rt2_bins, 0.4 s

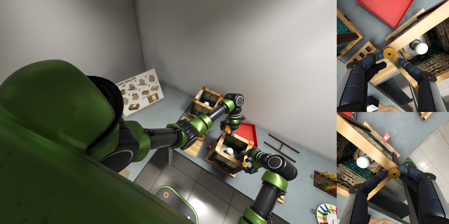R 511 -136 216, 0 0 -100, -58 -82 0, 24, tips 0 -21 145, 12 20 147, -12 20 146. L 624 37 219, 0 0 -100, -56 -83 0, 28, tips 0 21 145, 12 -27 148, -12 -21 147. Base. Camera 90 49 993, 43 38 -82, 66 -76 0

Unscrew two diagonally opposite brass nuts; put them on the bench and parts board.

0 128 128 128 128 128 128 207 128 128 128 128 128 128 128 128 128 145 122 125 128 128 128 208 128 128 128 128 129 128 128 126 129 128 128 128
